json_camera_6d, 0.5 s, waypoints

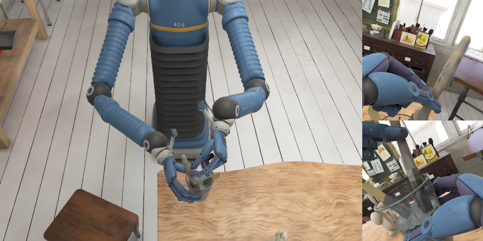R 69 218 1117, 92 39 -7, -33 63 -70, 82, tips 14 -7 144, 22 92 142, 6 89 142, -10 86 138. L 32 154 1000, -73 68 2, -48 -54 69, 2, tips 17 -29 145, 15 -55 142, 6 -37 68, -10 -35 58. Camera 2014, -1 -65 -76
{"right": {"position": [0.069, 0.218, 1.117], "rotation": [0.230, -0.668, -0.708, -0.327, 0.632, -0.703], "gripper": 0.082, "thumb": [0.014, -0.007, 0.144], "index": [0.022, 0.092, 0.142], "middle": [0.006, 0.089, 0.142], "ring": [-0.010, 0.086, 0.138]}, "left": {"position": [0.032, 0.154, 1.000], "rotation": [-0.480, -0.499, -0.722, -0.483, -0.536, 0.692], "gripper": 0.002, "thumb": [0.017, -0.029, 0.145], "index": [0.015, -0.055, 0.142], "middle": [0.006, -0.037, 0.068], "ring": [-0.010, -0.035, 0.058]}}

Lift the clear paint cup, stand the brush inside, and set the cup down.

{"right": {"position": [0.069, 0.218, 1.117], "rotation": [0.230, -0.669, -0.707, -0.327, 0.631, -0.703], "gripper": 0.067, "thumb": [0.015, 0.006, 0.146], "index": [0.022, 0.084, 0.142], "middle": [0.006, 0.084, 0.142], "ring": [-0.010, 0.084, 0.137]}, "left": {"position": [0.032, 0.160, 1.007], "rotation": [-0.483, -0.494, -0.723, -0.483, -0.538, 0.691], "gripper": 0.000, "thumb": [0.019, -0.066, 0.138], "index": [0.020, -0.020, 0.122], "middle": [0.006, -0.037, 0.066], "ring": [-0.010, -0.036, 0.058]}}
